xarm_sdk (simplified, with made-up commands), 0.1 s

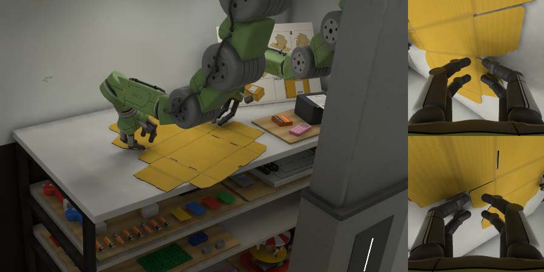R 595 -177 27, 14 50 -85, -9 87 49, 21, tips 19 -19 147, 18 18 146, -18 18 146, -18 -18 146. L 580 121 27, 21 -48 -85, -5 87 -50, 19, tips 18 18 147, 18 -17 146, -18 -17 147, -18 18 147. Base. Camera -690 957 826, 68 -58 -45, -62 -78 8
right.set_servo_cartesian([594.6, -177.5, 26.7, 150.0, 9.5, -179.7])
right.set_gripper_position(143)
right.move_thumb(18.6, -19.2, 146.5)
right.move_index(18.4, 18.1, 146.5)
right.move_middle(-18.4, 18.0, 146.5)
right.move_ring(-18.4, -18.2, 146.5)
left.set_servo_cartesian([580.0, 121.0, 27.4, -149.7, 9.1, -171.4])
left.set_gripper_position(128)
left.move_thumb(18.2, 17.6, 146.5)
left.move_index(18.4, -17.3, 146.5)
left.move_middle(-18.4, -17.3, 146.5)
left.move_ring(-18.4, 17.5, 146.6)
base.move(0.0, 0.0, 0.0)

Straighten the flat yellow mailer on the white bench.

right.set_servo_cartesian([593.9, -176.4, 25.7, 149.8, 9.5, -179.8])
right.set_gripper_position(148)
right.move_thumb(18.6, -19.2, 147.5)
right.move_index(18.4, 18.3, 146.6)
right.move_middle(-18.4, 18.3, 146.6)
right.move_ring(-18.4, -18.5, 146.6)
left.set_servo_cartesian([579.7, 119.0, 27.6, -149.7, 9.0, -171.4])
left.set_gripper_position(127)
left.move_thumb(18.6, 18.1, 146.9)
left.move_index(18.4, -18.1, 146.8)
left.move_middle(-18.4, -18.1, 146.8)
left.move_ring(-18.4, 17.7, 146.8)
